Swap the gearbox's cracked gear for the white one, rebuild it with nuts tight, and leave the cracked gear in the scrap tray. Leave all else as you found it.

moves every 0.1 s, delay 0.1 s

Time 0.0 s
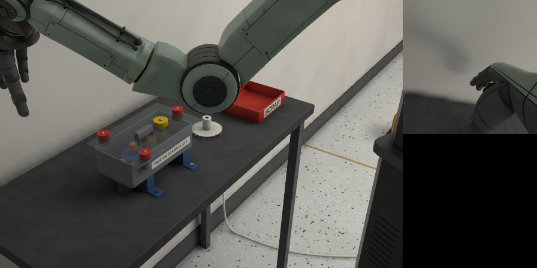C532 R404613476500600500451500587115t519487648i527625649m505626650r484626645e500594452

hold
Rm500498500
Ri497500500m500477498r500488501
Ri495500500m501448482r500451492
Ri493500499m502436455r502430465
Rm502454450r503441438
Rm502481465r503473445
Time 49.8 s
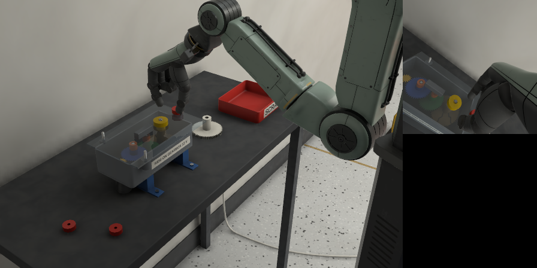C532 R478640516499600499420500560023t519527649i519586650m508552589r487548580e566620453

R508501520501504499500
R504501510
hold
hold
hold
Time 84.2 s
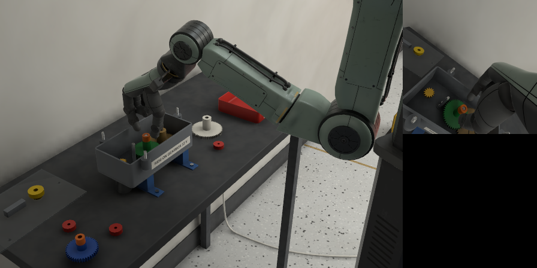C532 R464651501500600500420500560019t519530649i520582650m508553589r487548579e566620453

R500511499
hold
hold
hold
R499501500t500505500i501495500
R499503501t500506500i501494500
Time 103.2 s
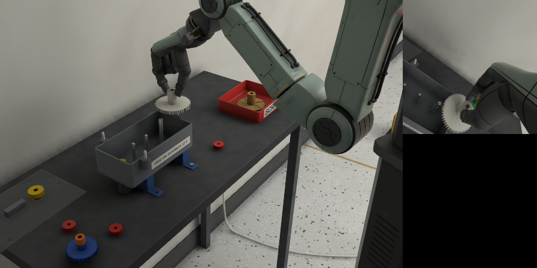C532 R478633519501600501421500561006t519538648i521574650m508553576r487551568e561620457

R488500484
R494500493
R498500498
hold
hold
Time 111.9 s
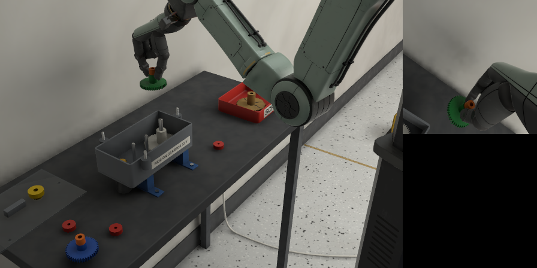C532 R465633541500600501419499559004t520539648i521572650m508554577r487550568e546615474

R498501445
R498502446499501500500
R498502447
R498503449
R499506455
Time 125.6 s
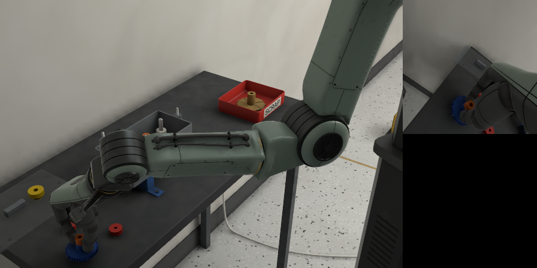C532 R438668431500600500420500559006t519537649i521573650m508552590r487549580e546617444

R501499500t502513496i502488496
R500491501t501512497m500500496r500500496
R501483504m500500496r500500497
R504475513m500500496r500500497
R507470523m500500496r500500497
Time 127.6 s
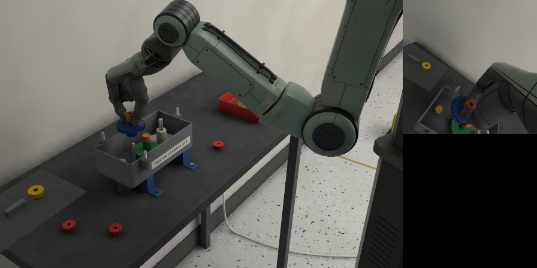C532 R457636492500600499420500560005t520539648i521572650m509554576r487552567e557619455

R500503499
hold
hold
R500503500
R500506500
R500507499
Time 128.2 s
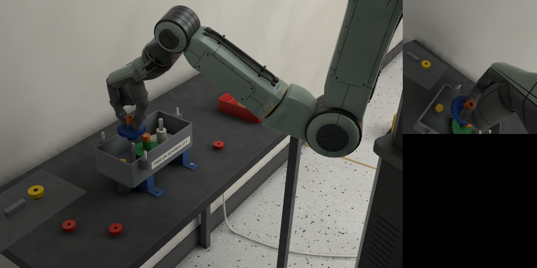C532 R457639492500600500420500560005t520539648i521572650m509554576r487552567e558619455

R500505500
R500505500
R501506500
hold
hold
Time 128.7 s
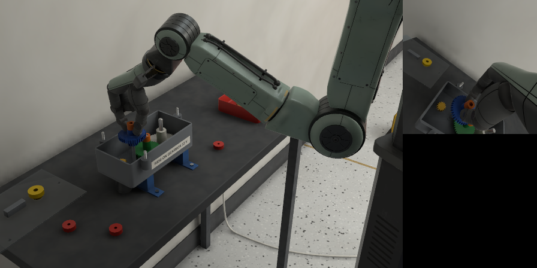C532 R458642492500600500420500560005t520539648i521572650m509554576r487552567e560620454

hold
hold
R500507500
R500514500
R501517500
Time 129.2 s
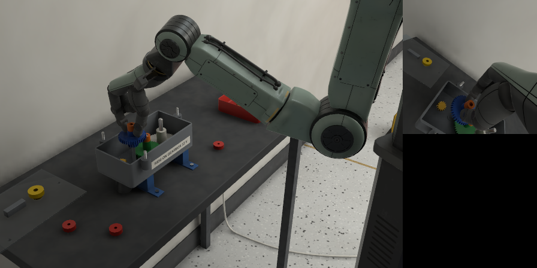C532 R458644492500600500420500560005t520539648i521572650m509554576r487552567e560620454

R501517500
R500512501
R500507500
R500504500
R500504500
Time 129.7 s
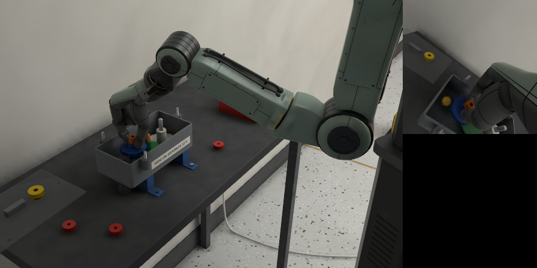C532 R458651492500600500420500560005t520539648i521572650m509554576r487552567e563620453

R500506500
R500507500
R500506500
R500505500
hold
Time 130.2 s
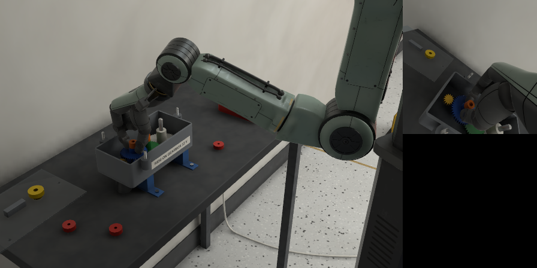C532 R458654492500600500420500560005t520539648i521572650m509554576r487552567e564620453

hold
hold
Rt501506498i501494498
Rt500499500i500499500
Ri500501500
hold
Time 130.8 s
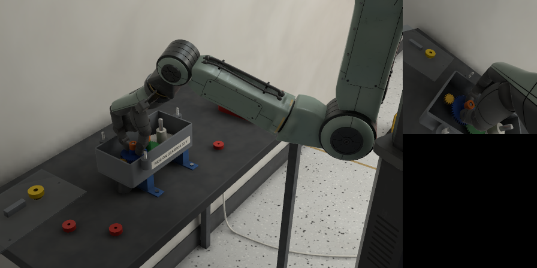C532 R458655492500600500420500560007t520537649i521573650m509554576r487552567e564620453

Rt500499500i500501500
Ri500501500
Rt500495500i499505500m500500501r500500501
Rt500494500i499507500m500501504r500498505
Rm500498508r500498506
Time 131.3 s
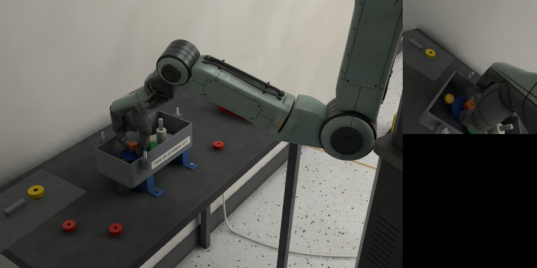C532 R458655492500600500420500560012t520534649i521577650m509555577r487552568e564620453

Rm500496507r500499506
Rm499499507r500499507
Rm499500506r500499506
R500496500r500499504
R500487500r500499502
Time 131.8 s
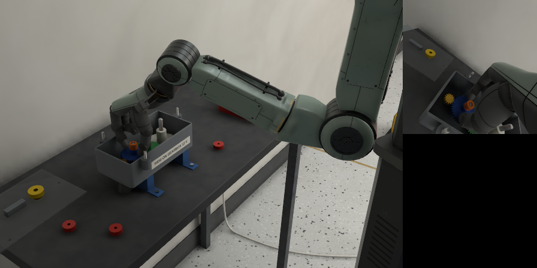C532 R458655492500600500420500560017t520531648i520582650m508552588r487549578e564620453

R500478500
R500472500
R496472498
R489475495
R477482491
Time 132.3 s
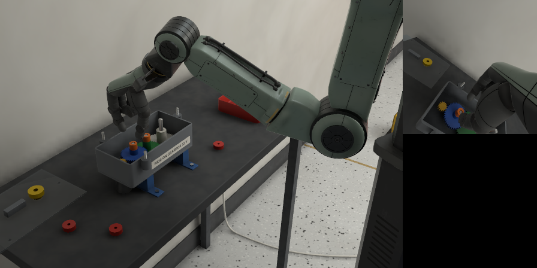C532 R456642491499600500420499560017t520531648i520582650m508552589r487548580e560620454

R464492486
R455500483500499499500
R452504482
R454508482
R456515482500499501500
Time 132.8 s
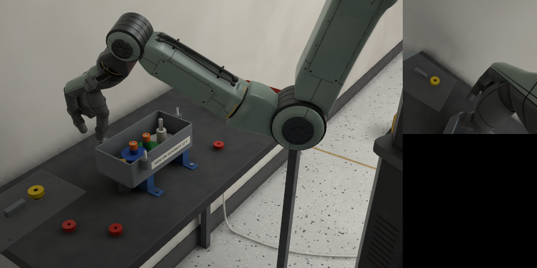C532 R432640482501600500420501560017t520531648i520582650m508552589r487548580e537615456

R458523483
R461528485
R462531486
R462532486
R464530486500499501500
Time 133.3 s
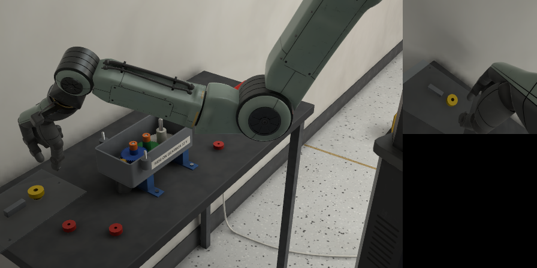C532 R411654474501600500419501559017t520531648i520582650m508552589r487548580e524610455

R467528487
R474524490
R483518493
R491512496
hold
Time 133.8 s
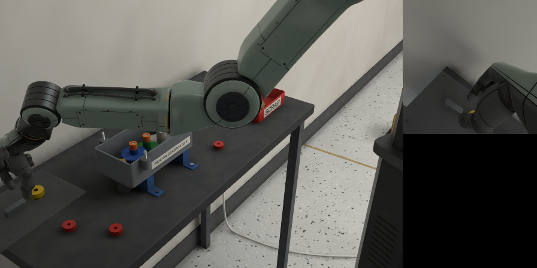C532 R397667468501600500419501558017t520531648i520582650m508552589r487548580e509601453

R500501500
hold
hold
R500508501t500503500i500497500
R500516501t499504500i500495500
R501516501t499504500i500495500
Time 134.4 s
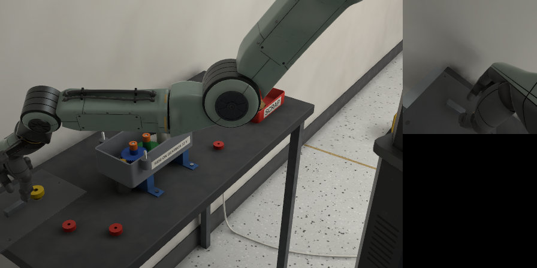C532 R397670469501600500419500558015t520532648i520580650m508552589r487548580e509601453

R500512500500500501500t500504500i501494500
R500507500t500504500i500494500m500500501
Ri500494500
Rt500504500i501494500
Rt500504500i501494500
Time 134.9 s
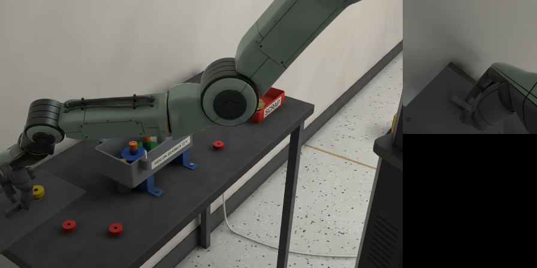C532 R396674469500600500419500558005t519538648i521572650m508552590r487548580e508601453

Rt500501500i501494500
Rt500504499i500495498m500500499
Rt501511496i502489495m500500497r500501497
Rt502518494i503483493m500500496r500500496
Rt502518494i503482493m500500496
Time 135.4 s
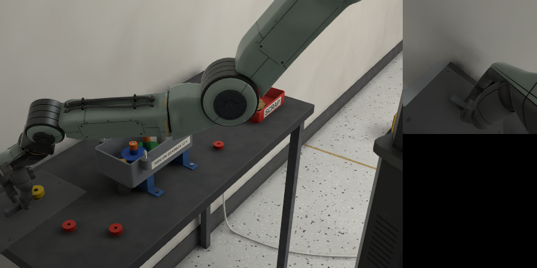C532 R396674469500600500419500558001t520540648i522568650m508552588r487549578e509601453

Rt502518494m500500496r500500497
Rm500500496r500500497
R500498500m500500496r500500497
R500490500m500500496r500500497
R500480500m500500496r500501497
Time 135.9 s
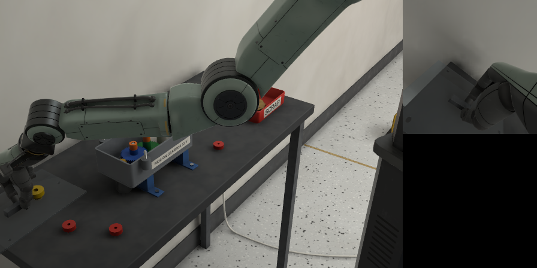C532 R397674469500600500419500558001t520540648i522568650m508552582r487548573e509601453

R501469501
R503459501m500501497r500501497
R503451501
R504448502500501499500
R508449504499502499500m500501499r499502499
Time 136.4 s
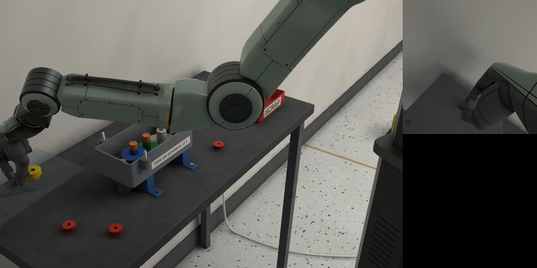C532 R397656469499600501419499558001t519541648i522568650m508553577r487550569e511603453

R514453507
R528469514500501499500
R541485521
R547495524500501499500
R547499524
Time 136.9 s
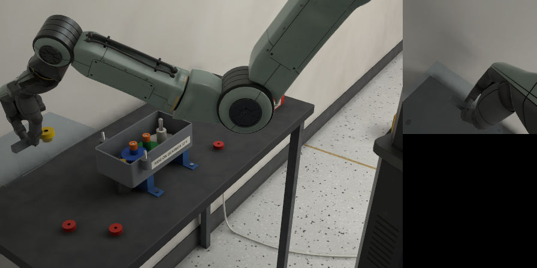C532 R409636475499600500420500560001t519541648i522568650m508554576r486552568e518607455

R547501524500501499500
R548501524500502499500
R548501525
R548501525500501499500
R548501524500501499500
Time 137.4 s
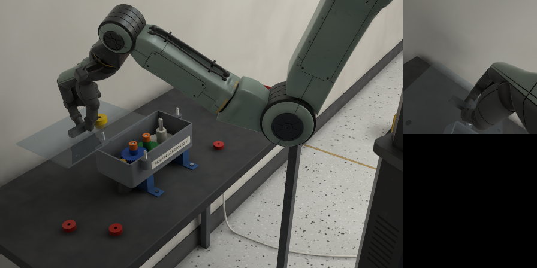C532 R436636488499600500421499562001t519541648i522568650m508554576r486552568e539616458

R547501524
R545501523500501499500
R540502520500502499500
R529504514
R517505509
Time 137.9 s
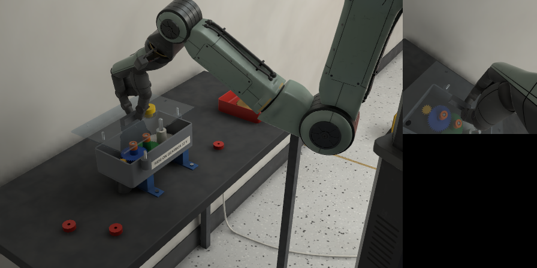C532 R461636500499600500423500563001t519541648i522568650m508554576r486552568e558619456

R507503504
R502501501
hold
hold
Rt503517494r500498500
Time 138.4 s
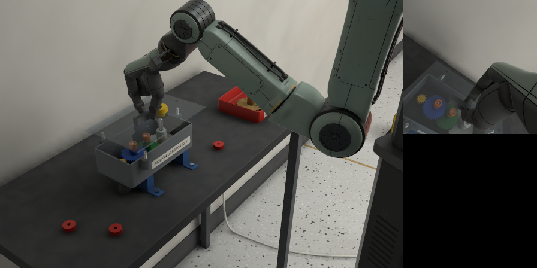C532 R465638503500600500423500564001t519541648i522568650m508554576r486552568e561620455

hold
hold
Rr500498501
hold
R500499500
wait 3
R500501500502500502500
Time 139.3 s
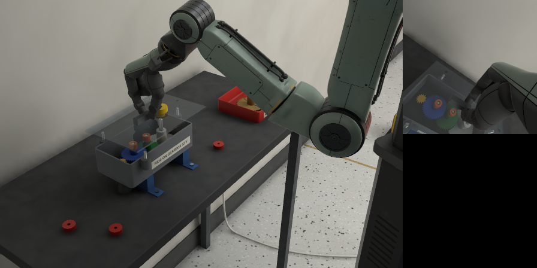C532 R465638503500600500423500564001t519541648i522568650m508554576r486548569e561620455

R501503499503500503500
R501504499
R500504500
R500504500
R500504500
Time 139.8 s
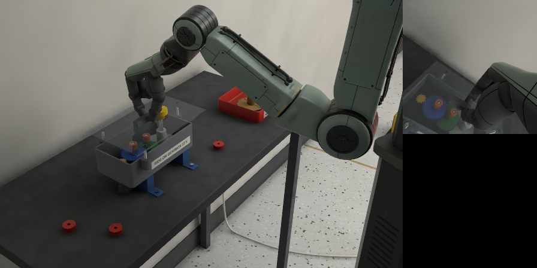C532 R465640502498600502423497564001t519541648i522568650m508554576r486548569e564620453

R500503500
R501503500
R501504500
R500504500
R500502500
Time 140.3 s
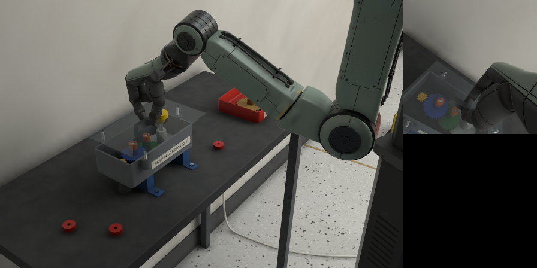C532 R465642503498600503423497564001t519541648i522568650m508554576r486548569e565620453

hold
hold
R500502500
R500505500
R500507500
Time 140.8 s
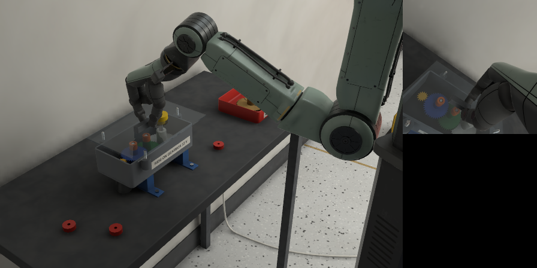C532 R465643503498600502423497564001t519541648i522568650m508554576r486548569e565620453

R500506500
R500505500
R500503500
R500501500
R500500500
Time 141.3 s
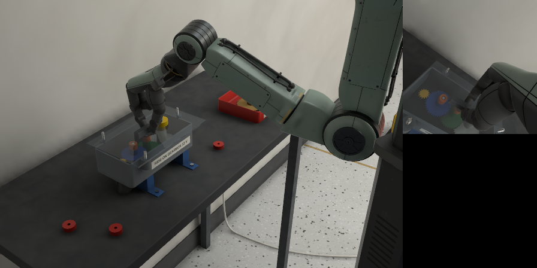C532 R465647503498600502423497564001t519541648i522568650m508554576r486548569e567620452

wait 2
R500500500t502513496i502487495r500499501
Rt501504499i501495499
Rt500499500i500501500r500501500
Rr500501499
Ri500501500
Rt500499500
Rt500497500i499503500
Rt500492500i498509499m500499503r500500503
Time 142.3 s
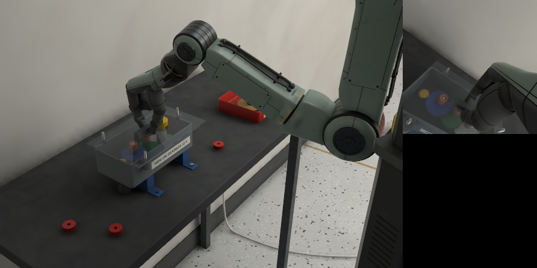C532 R465647503498600502423497564006t519538648i522570650m508554576r486548569e567620452

Rt500490500i498514499m500499504r501499506
Rt500488501i498514500m500498509r501500508
Rt501487500i499510500m500500506r500500506
Rt501489500m500502505r500501505
Rt501491500m500500503
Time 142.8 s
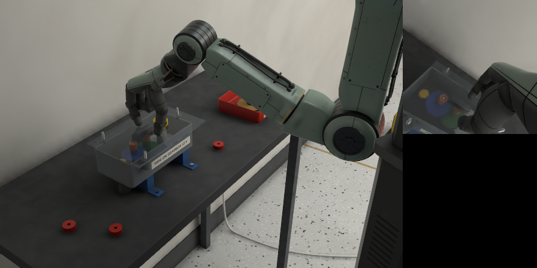C532 R465647503498600502423497564030t520521648i520588650m508553585r486548578e566620452

Rt500496500m500500503
R500498500
R500491500t500500501m500500502
R499483499499500499500t500504500
R493481491498497498500t500506500m500499502
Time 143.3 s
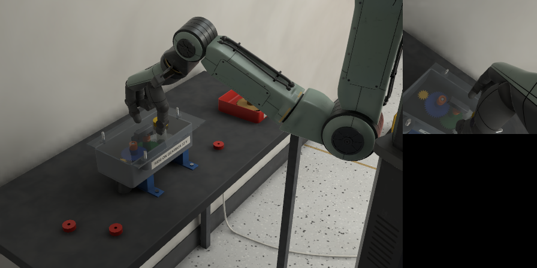C532 R465643502498600502423497564033t520518649i520588650m508553588r487549579e565620453

R485483482498494498500t500506500
R477491471499491499500
R472498461500488500500
R470500458500487500500
R469501458499486500500
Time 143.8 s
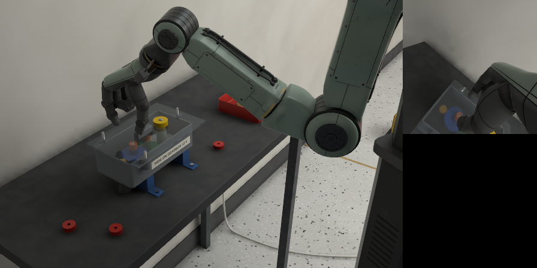C532 R452639485500600501413500548027t520524649i520588650m508552590r487549579e556619455

R469505458499486500500
R470510460499486500500
R473521464499486501500
R476531468499486501500
R480538472500486501500
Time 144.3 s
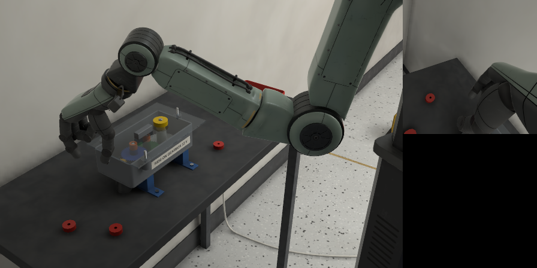C532 R436648464501600500403501523027t520524649i520588650m508552590r487549579e547618454

R481540475500487501500
R482540477499488501500
R484537479499489501500
R489529485499491501500
R494518492499495501500
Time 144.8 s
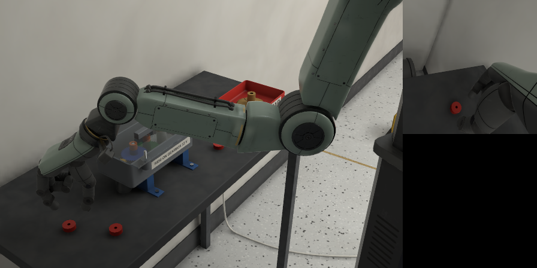C532 R428666453501600501400501503027t520524649i520588650m508552590r487549579e544617453

R498509497500498501500
hold
hold
hold
R500507501t500501500
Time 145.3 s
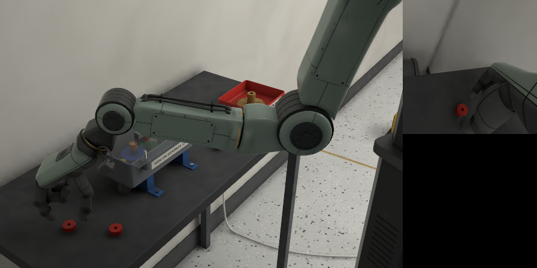C532 R427670451500600500400500499027t520524649i520588650m508552590r487549579e543617453

R500513501t499504500i500496500
R501513500
R501510500t500504500i500496500
R500505500t500504500i500496500
Rt500504500i500496500
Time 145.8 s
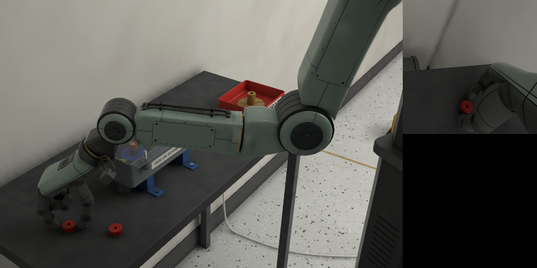C532 R427675451500600500400500499020t519529649i520584650m508552590r487549579e543617453

Rt500504500i500496500
Rt500504500i500496500
Rt500504500i500496500
Rt500504500i501496500
Rt500500499i500501500
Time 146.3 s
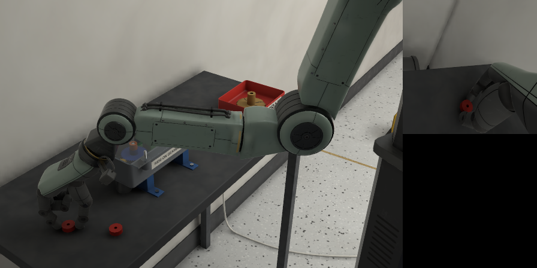C532 R427675451500600500400500499012t519534649i520579650m508552590r487549579e543617453

Rt500503499i500497499m500500499
Rt501507498i501493498m500500497r500500497
R500499500t501510498i501490498m500499496
R500492501m500500496r500500496
R501484503500499500500m500500496r500500497
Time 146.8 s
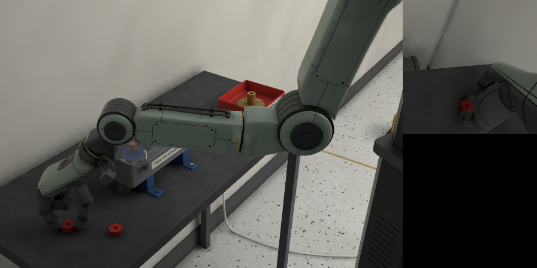C532 R427674452500600500400500499010t520535648i520578650m508552586r487549576e543617453

R503476509499495500500m500500496r500500497
R505469515499490500500m500500496r500500497
R506464521500486500500m500500496r500501497
R507463525500484500500
R508462527500483500500m500500496r500501497
